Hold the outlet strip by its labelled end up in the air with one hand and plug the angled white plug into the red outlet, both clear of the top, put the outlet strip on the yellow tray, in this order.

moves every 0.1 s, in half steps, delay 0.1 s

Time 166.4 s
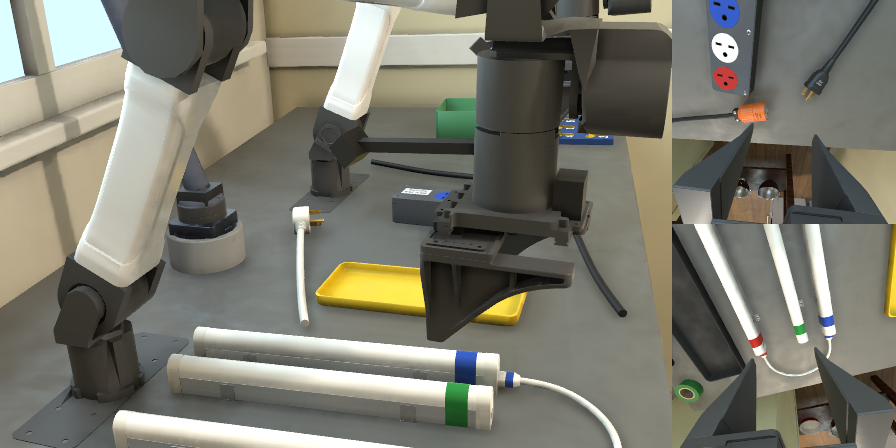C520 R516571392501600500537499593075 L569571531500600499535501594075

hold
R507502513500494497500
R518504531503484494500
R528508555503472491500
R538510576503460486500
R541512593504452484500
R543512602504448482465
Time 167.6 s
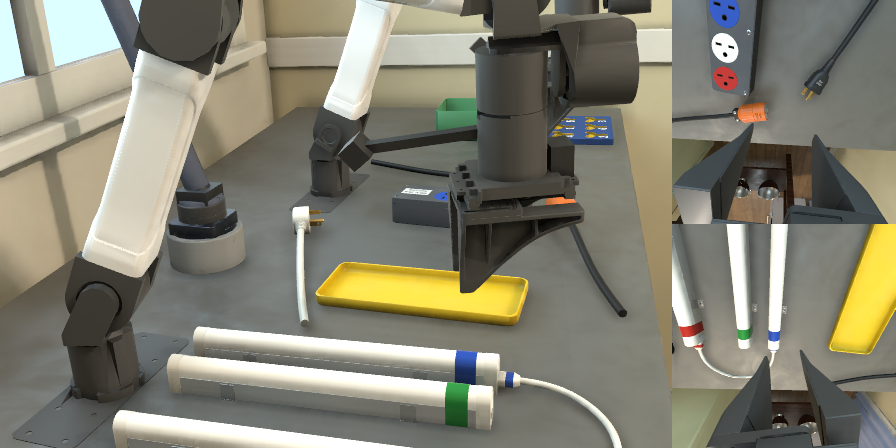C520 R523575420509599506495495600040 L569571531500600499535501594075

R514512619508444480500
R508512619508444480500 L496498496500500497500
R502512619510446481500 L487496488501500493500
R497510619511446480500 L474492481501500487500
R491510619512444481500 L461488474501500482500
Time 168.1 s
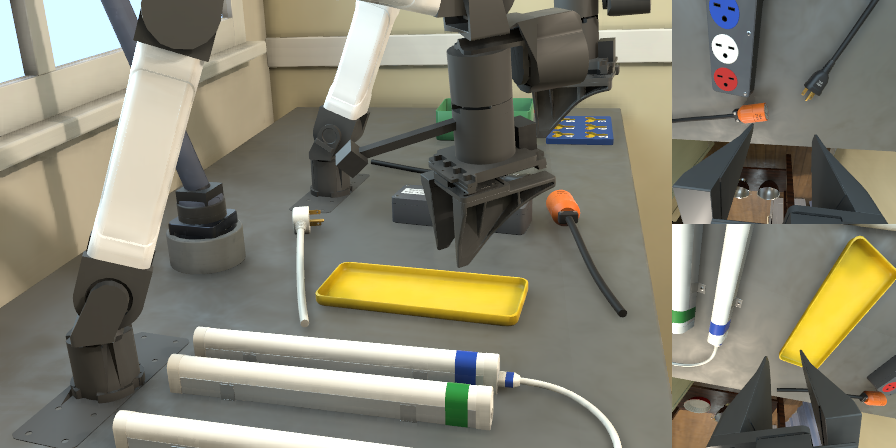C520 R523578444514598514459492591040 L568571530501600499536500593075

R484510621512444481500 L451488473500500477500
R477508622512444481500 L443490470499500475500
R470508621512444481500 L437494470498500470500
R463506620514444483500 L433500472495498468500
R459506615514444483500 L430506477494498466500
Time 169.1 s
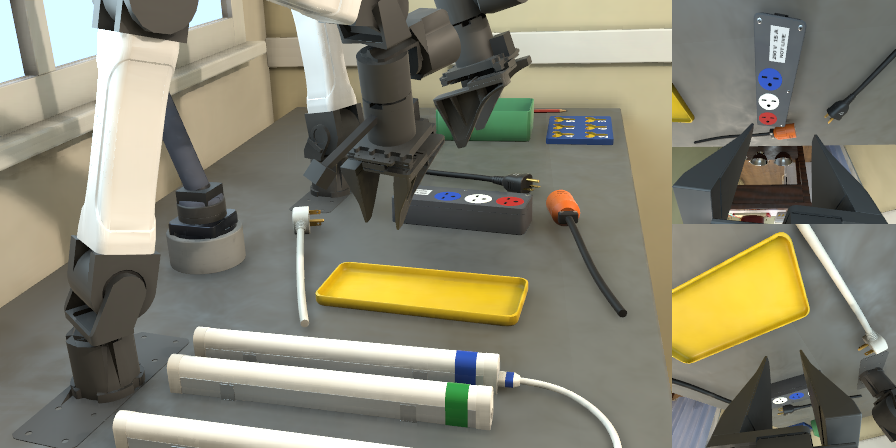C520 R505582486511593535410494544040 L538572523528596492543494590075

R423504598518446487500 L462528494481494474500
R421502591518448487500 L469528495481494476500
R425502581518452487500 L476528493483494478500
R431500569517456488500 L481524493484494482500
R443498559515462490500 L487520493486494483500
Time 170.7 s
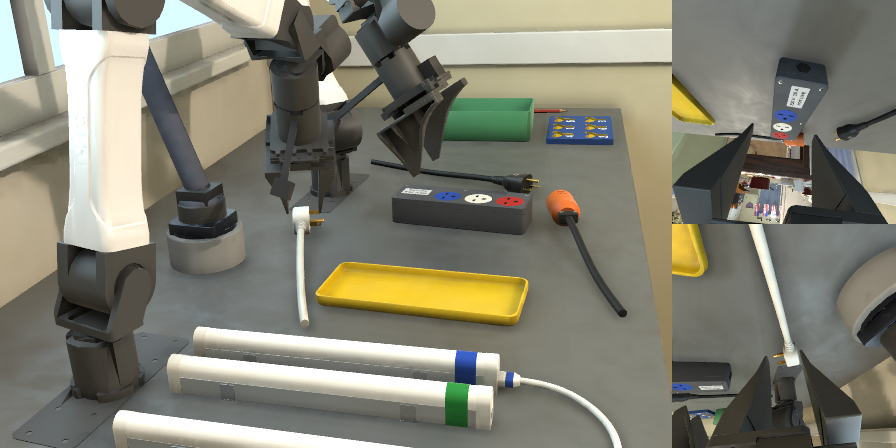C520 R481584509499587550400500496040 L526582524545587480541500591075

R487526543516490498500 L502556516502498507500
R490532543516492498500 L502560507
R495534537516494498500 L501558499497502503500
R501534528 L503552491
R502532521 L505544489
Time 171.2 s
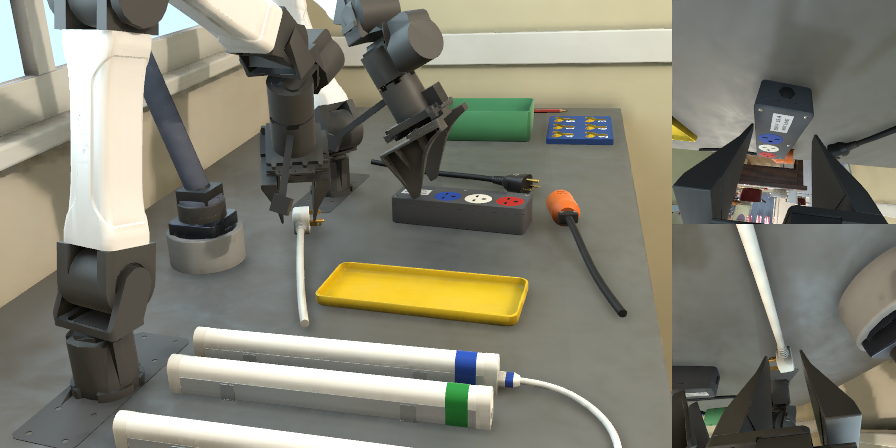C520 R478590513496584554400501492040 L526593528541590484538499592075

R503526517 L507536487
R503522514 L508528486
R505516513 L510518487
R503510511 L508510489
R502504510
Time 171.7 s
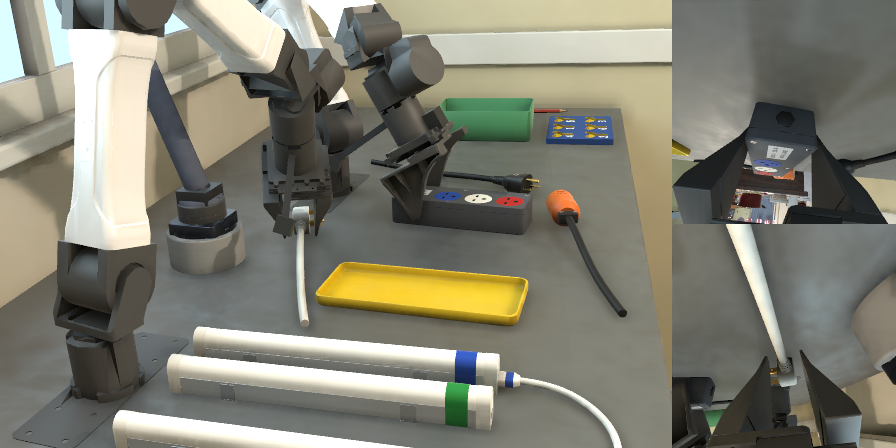C520 R479595514497583556400501492040 L525599528541590484538499592075

R500500508503498500460 L505500491496502499460
L503500494496502499460
L501500496499502499460
L501500496499502499490
R499500504 L501500496499502499490
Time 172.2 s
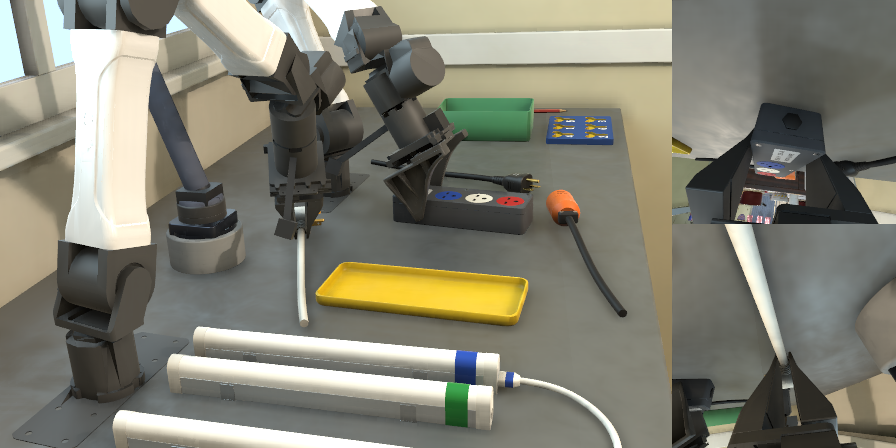C520 R479595515497583556400502492013 L526600527541589482539501592062

L503500497499500499490
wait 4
R502486504500500500500 L515468487496498490500
R504472504497500497500 L526436478490498482500
R507456504 L533396474490502476500
R504448501493502499500 L539374474491506472500
R501438493490502499500 L542388471498518473500
R497432489487502499500 L543420467504532476500
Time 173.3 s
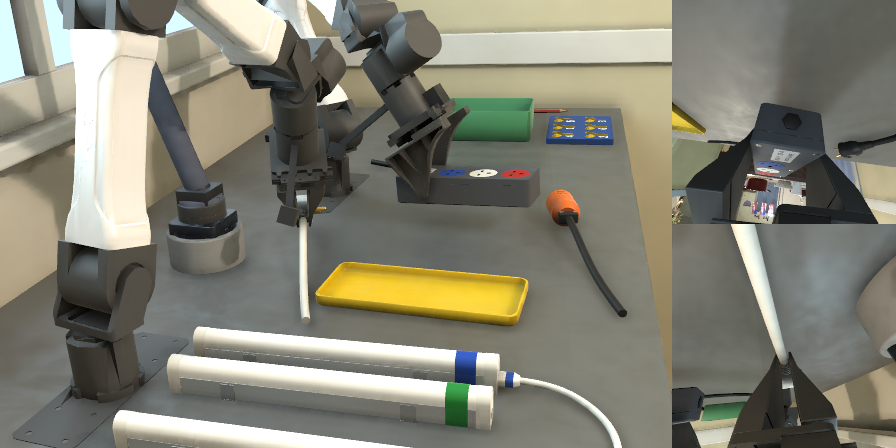C520 R480590517498582557400503492013 L529589523547585476541503591062

R501428476486504500500 L544458462509544476500
R508428463484506502500 L547482454509552473500
R514430447483508503500 L550488440506556467500
R517436436483510503500 L558484428499556460500
R520448425486512506500 L562478424496554455500
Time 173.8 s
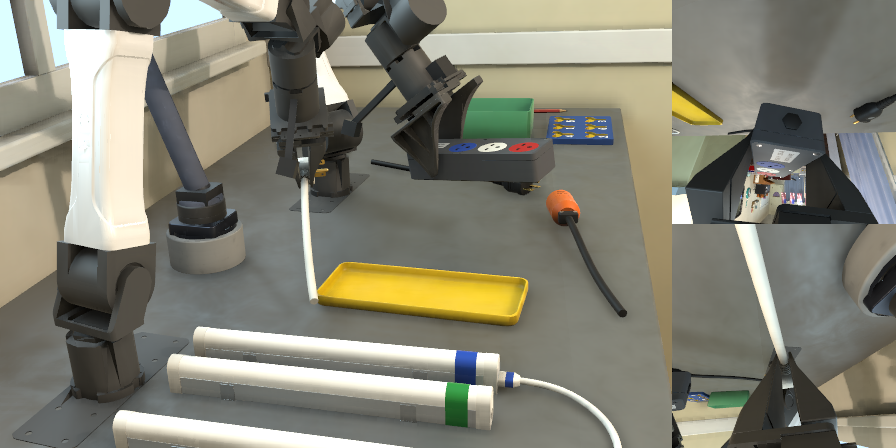C520 R483576516501584555400505494013 L533581519548583471559493580062

R521460418489512506500 L563474422493552452500
R525468413493512507500 L563468419493552449500
R528474416497512506500 L562462418492550448500
R531478419502514504500 L559458418490550446500
R531482422504514504500 L559454418492548445500
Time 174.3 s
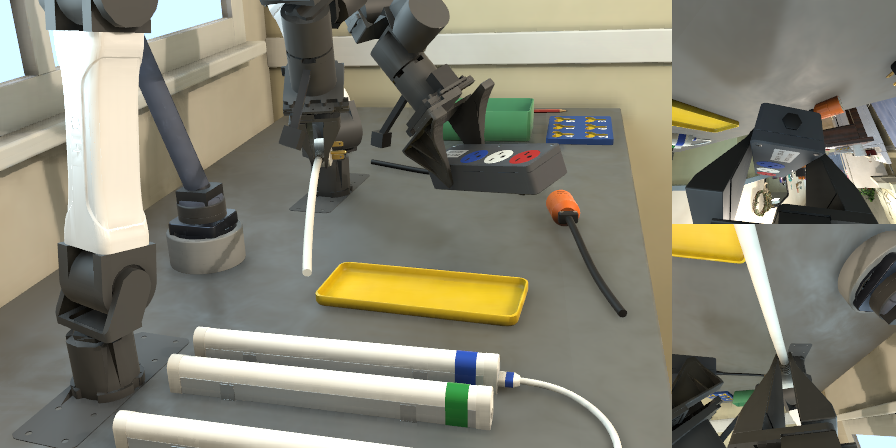C520 R489567503504586551400502504013 L539582510552575459578478559062

R531484422506514503500 L556450418490546444500
R528484422507514501500 L553446418492546442500
R525484422508514500500 L551442418490544441500
R522484422508514500500 L548436418492542439500
R520484422508514500500 L544432420490540438500
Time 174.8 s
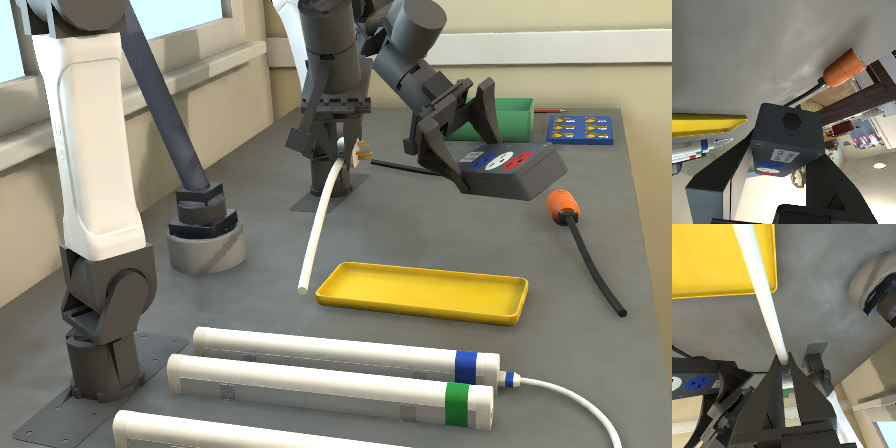C520 R497564486511584553402502518013 L545580500555563446583456534062

R515484423508514500500 L539428421490540438500
R511484422508516500500 L537424424490538435500
R505486422510516498500 L534422427490536435500
R503488425510516498500 L530418429489534434500
R501490429510514498500 L527412432487532432500
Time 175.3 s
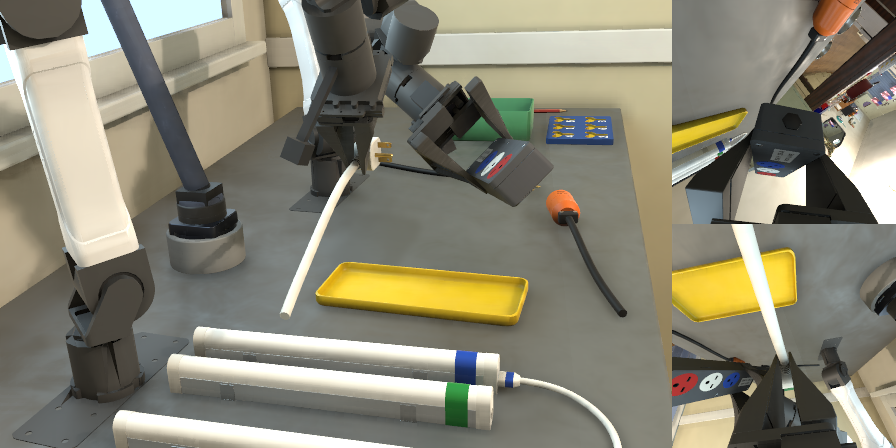C520 R501561472519582554405502531013 L548577492556552436575436514062

R503490436508512497500 L523408433487532432500
R506492442508510497500 L520402436487530430500
R510494452507508498500 L516398440487528430500
R518494461507504498500 L509396445486526428500
R522496474 L505394449486524428500
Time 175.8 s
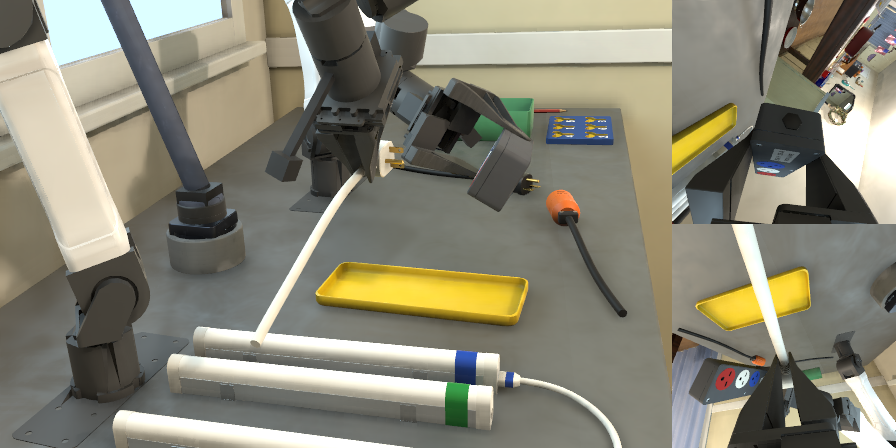C520 R503560458528579555410502543013 L550571483556537426552415497062

R525496483506496497500 L502392455486522428500
R522496491 L499390460484520430500
R517496494 L496388463483518431500
L492392470482516435500
L491398475482514441500
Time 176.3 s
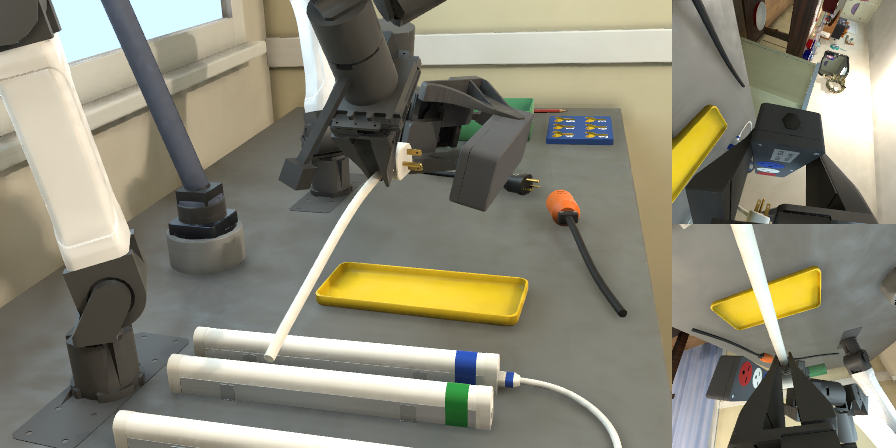C520 R508559454529577556410502544013 L549563477555522419522403489062

R500498503 L491404480481510448500
L490412485481508457500
L494422489480506466500
hold
hold
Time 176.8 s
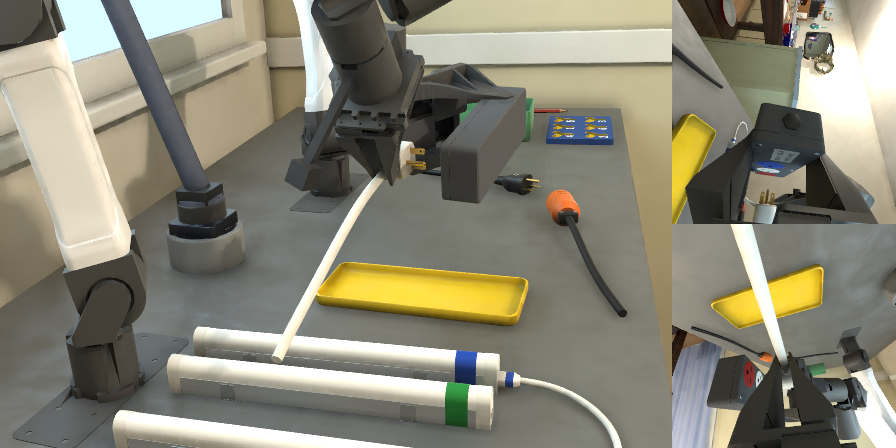C520 R508559454529577557410502543013 L547558475553511416501401487062

hold
hold
hold
hold
R507500498503498494500
R513502493503496489500
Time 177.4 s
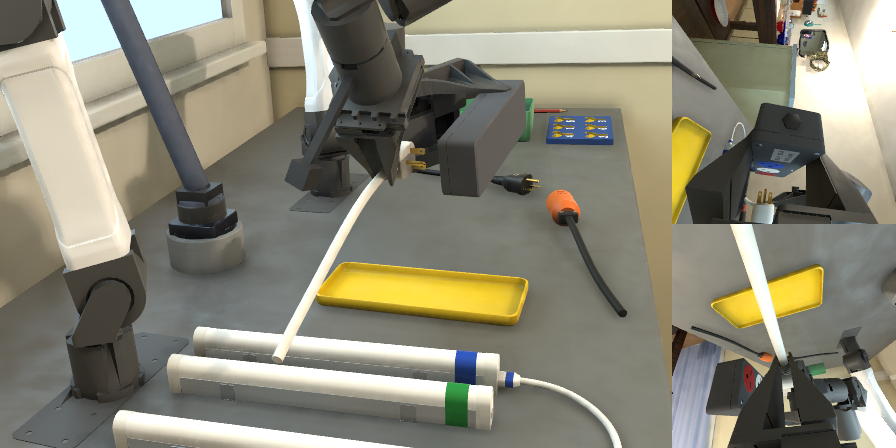C520 R508559454529577557410502543013 L547556475553509416498401488062

R520506488501496487500
R528504488503496486500
R531498491
R530496495
R523494500
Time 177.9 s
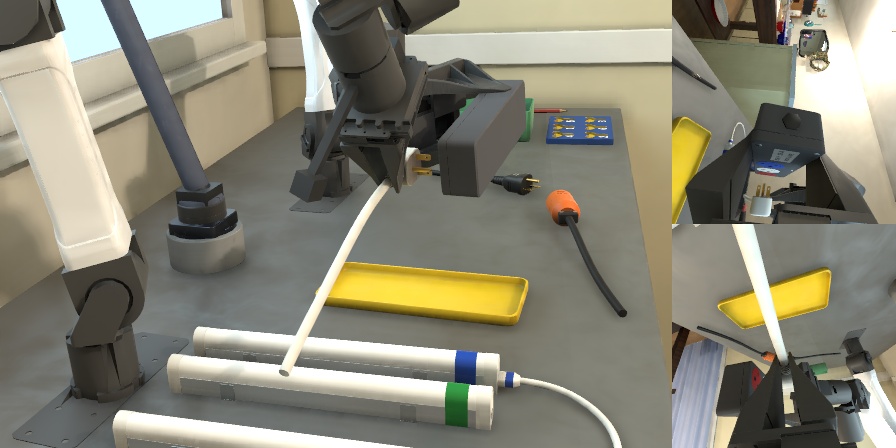C520 R510561451532576557410505543013 L547556475553509416498401488062

hold
hold
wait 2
R513492501501498493500
R517490500500498492500
R518490498
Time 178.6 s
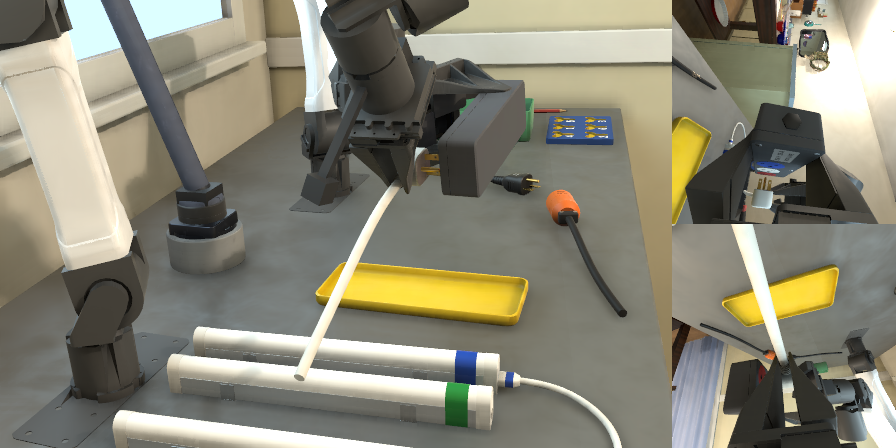C520 R512561450532576557410506543013 L547556475553509416498401488062

R518492498500498494500 L497452494
R525494494498498493500 L491454492483506489500
R534492488496500490500 L487456488484508490500
R544490484494500486500 L481458482483514492500
R552488478493498482500 L477460478483518492500
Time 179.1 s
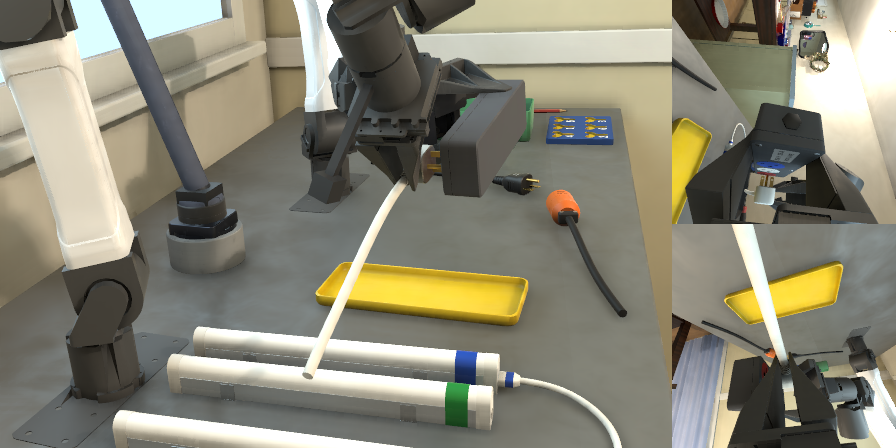C520 R514560450532575557410506542013 L547556475553509416497401488062

R552488478497496489500 L475460476
R548488482501492496500
R538488489497494489500
R532490495490498473500
R528492497482500458500
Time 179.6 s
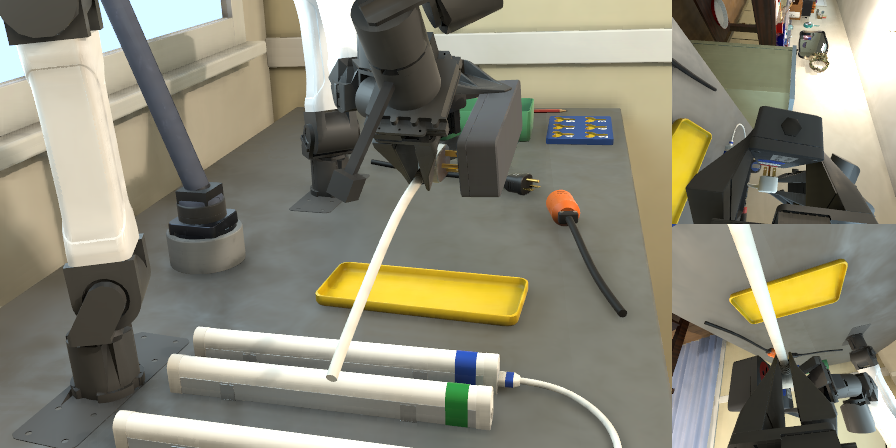C520 R517559448529576558409503541013 L547556474553509416497401488062

R534490494479502450500
R538488489485500461500
R541486486494498477500
R541484489498496487500
hold
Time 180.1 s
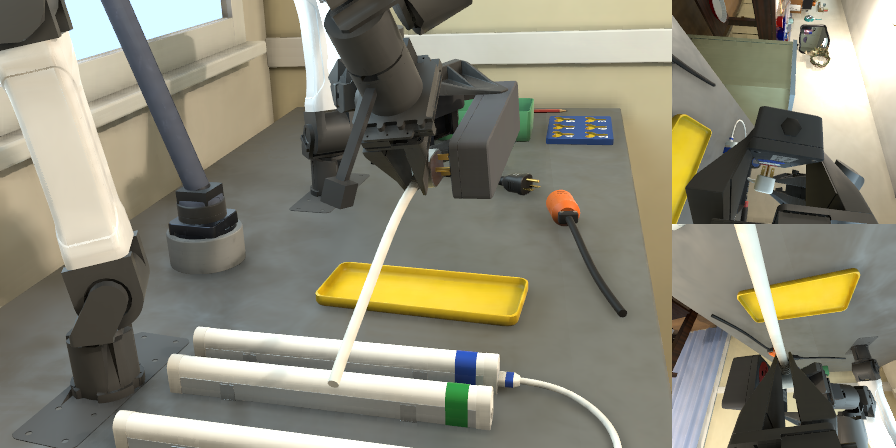C520 R517560448537575554409517539013 L546556474551508414497401488062

hold
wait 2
R525490494 L486460486
R511494497498496493500 L490456490483508492500
R497496500501492499500 L496452496483502489500
R490498499501488501500 L496452499
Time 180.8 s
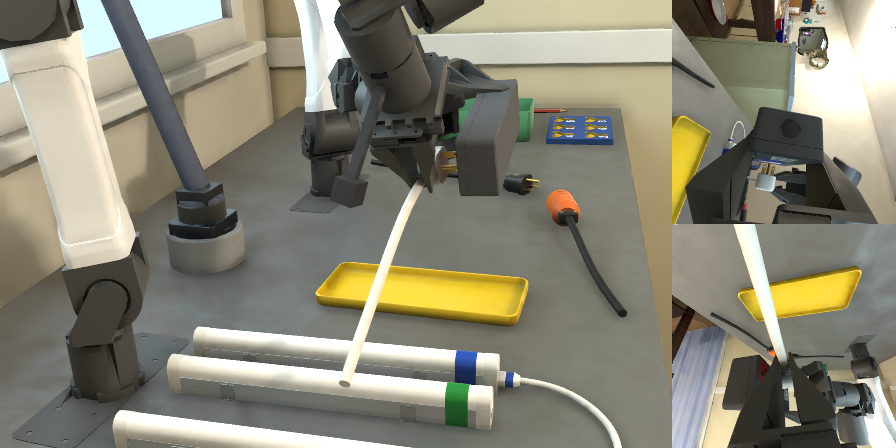C520 R518560447536575555409516538013 L546556474551508415496401489062

R487498496500486503500
R489500492499484504500
R489500492499482507500 L497452497
R491502492
R494500494
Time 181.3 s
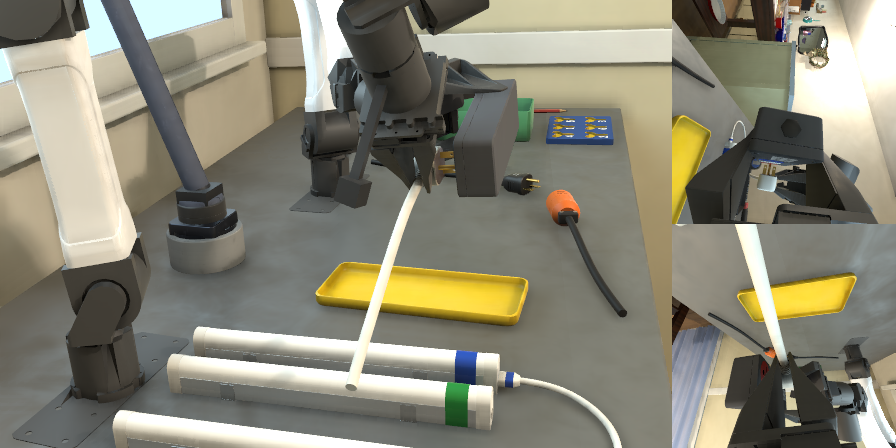C520 R517560446531576557406514532013 L546555474551508414496401488062

R497500497
hold
hold
hold
hold
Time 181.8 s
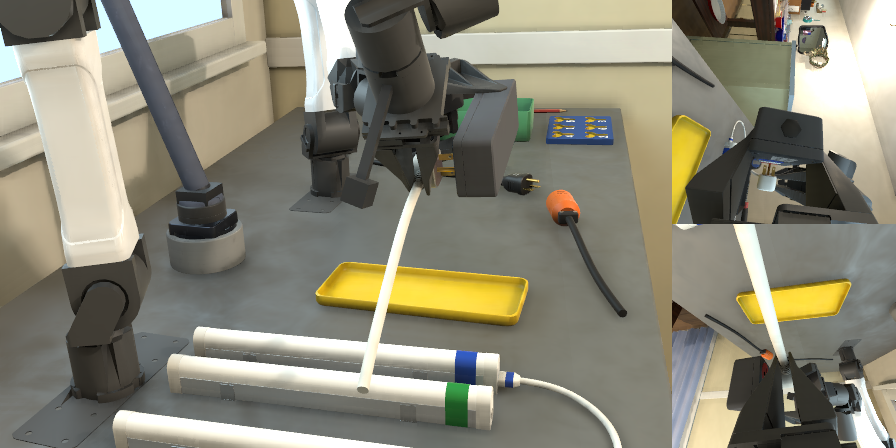C520 R516560445528577557405512529013 L546555474551508414496401488062

R500498503
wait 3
R496500502
R494502500501498501500
R494504500
R497506500
R500502500
R504500501
R507498501
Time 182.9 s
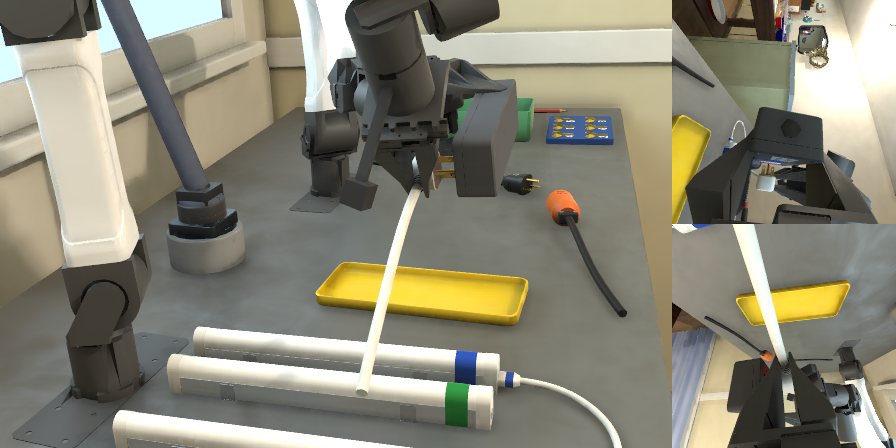C520 R516561444527577557405511529013 L546555474551508414496401488062

R507496501
R507498501
R506498500
hold
R504498501
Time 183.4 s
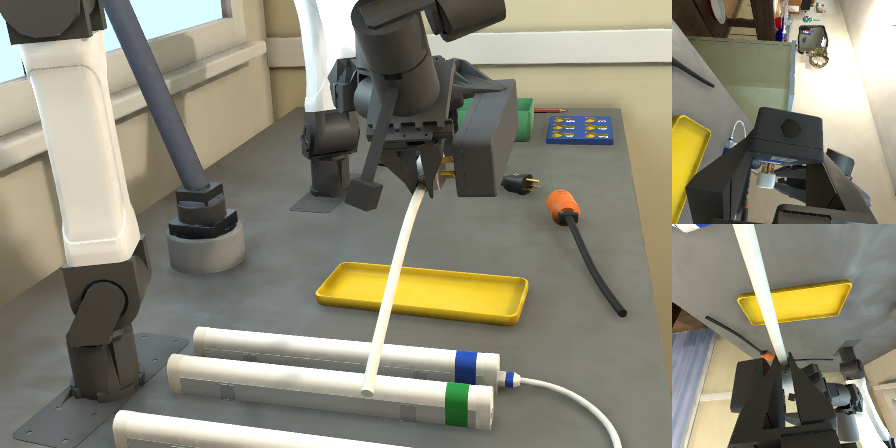C520 R517561444527577558405511529013 L546555474551508414495401488062

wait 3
R510498501500502497500 L496454496
R517498500501504496500 L493454493483506492500
R523496497500504492500 L490456490483508492500
R530492492498500490500 L487456488481510493500
R535490492501496499500 L484458485481512493500
R539488491503494506500 L483458483483514495500
R538490492498494493500 L481460482
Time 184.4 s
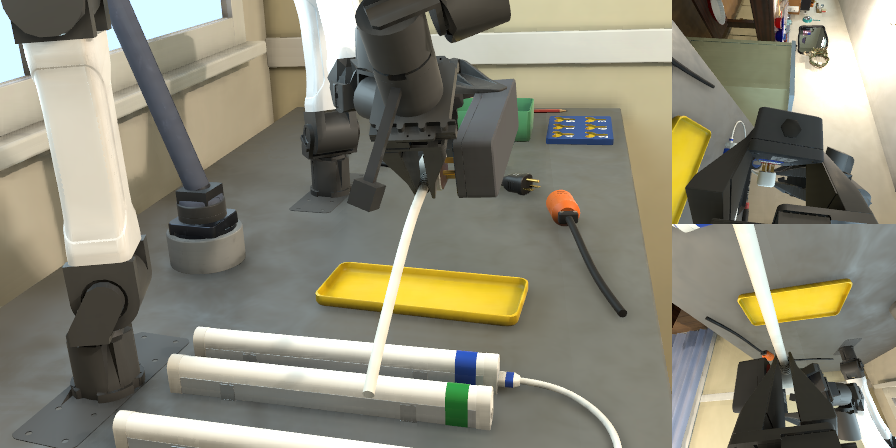C520 R518561444526577558405509530013 L546555474551508414495401488062

R534492494491498475500 L480460481
R531496494488502458500
R535496492485502449500
R541492489489500462500
R544488489495496479500 L486456486481512493500
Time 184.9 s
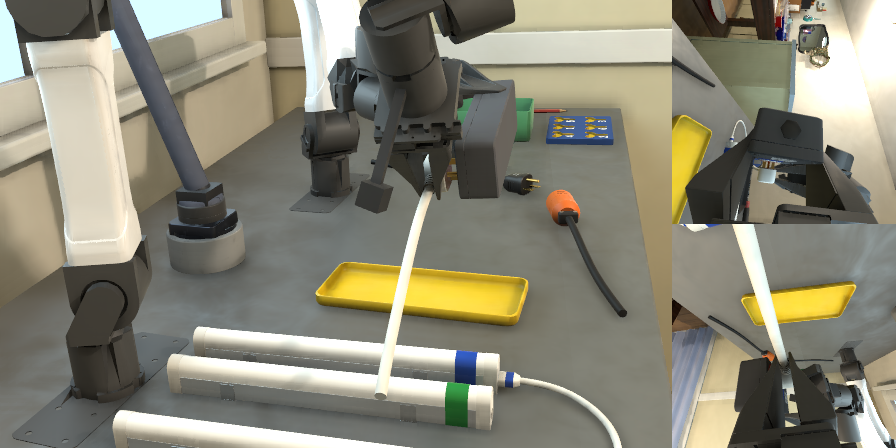C520 R519561444530577556405516527013 L545556473550508414495401488062

R544486489498496487500 L486456486
hold
L481458482
hold
R528490494497498486500
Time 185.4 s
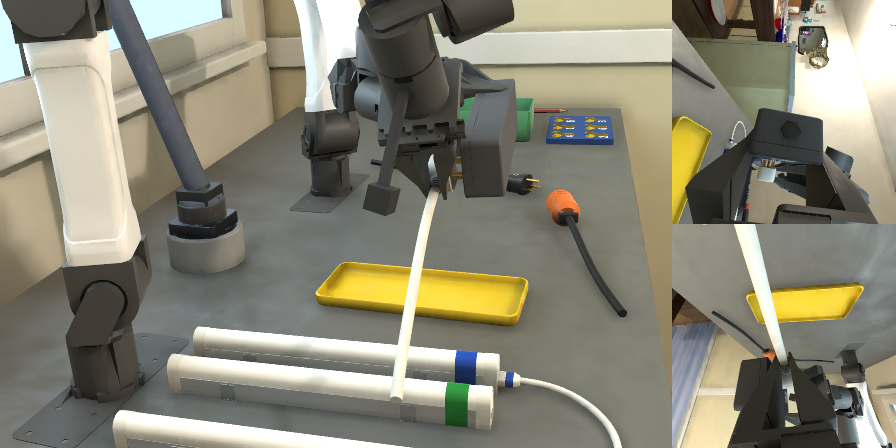C520 R521561443529577557405517526013 L546556474551508414495401488062

hold
R527490495498498487500 L483458483
R518492498500498492500 L487456488481510493500
R507494501501496496510 L493454493480506492500
R499496504500496497508 L497452494480502492500
R493500504500496500500 L497450497
R489506495499498501500 L501442499476500491500
